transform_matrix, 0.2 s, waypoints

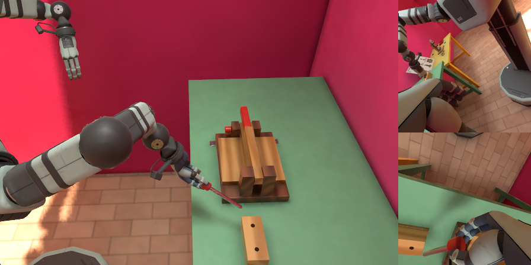R 486 -393 141, 36 -84 -40, 16 48 -86, 16, tips 12 24 104, 20 53 105, 6 53 105, -8 36 47. L 462 261 217, -6 3 -100, 37 93 0, 73, tips 12 4 105, 18 -82 106, 3 -82 106, -11 -83 102. Base. Camera 80 -795 892, 50 52 -70, 71 -70 -1
right matrix: -0.918 0.162 0.362 0.486 -0.247 0.480 -0.842 -0.393 -0.310 -0.862 -0.401 0.141; gripper: 0.016; thumb: 0.012 0.024 0.104; index: 0.020 0.053 0.105; middle: 0.006 0.053 0.105; ring: -0.008 0.036 0.047
left matrix: -0.928 0.368 -0.062 0.462 0.367 0.930 0.028 0.261 0.068 0.004 -0.998 0.217; gripper: 0.073; thumb: 0.012 0.004 0.105; index: 0.018 -0.082 0.106; middle: 0.003 -0.082 0.106; ring: -0.011 -0.083 0.102
base: 0.000 0.000 0.000

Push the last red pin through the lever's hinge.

right matrix: -0.882 0.112 0.457 0.481 -0.384 0.390 -0.837 -0.371 -0.272 -0.914 -0.301 0.132; gripper: 0.002; thumb: 0.015 0.040 0.099; index: 0.019 0.045 0.102; middle: 0.005 0.046 0.102
left matrix: -0.928 0.368 -0.062 0.462 0.367 0.930 0.027 0.261 0.068 0.003 -0.998 0.217; ring: -0.011 -0.082 0.102
